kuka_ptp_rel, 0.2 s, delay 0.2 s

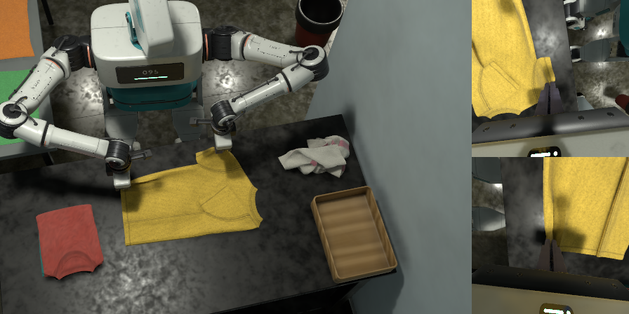R joints 107 32 -110 112 -77 76 -16, 392 -112 25, -5 0 -100, 100 2 -4, 4. L joints 126 52 -120 133 108 -76 -15, 316 200 69, -3 0 -100, -100 -3 3, 2. Torso joints 198. Base. Camera 1182 7 1882, -41 12 -90, 13 99 7

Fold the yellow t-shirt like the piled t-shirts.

R: PTP_REL {A1 -1.06, A2 -1.48, A3 0.61, A4 -5.14, A5 3.48, A6 2.63, A7 -3.85}
R: GRIP(6.1)
L: PTP_REL {A1 -0.96, A2 -2.40, A3 0.80, A4 -7.48, A5 3.45, A6 -2.70, A7 -5.17}
L: GRIP(0.0)
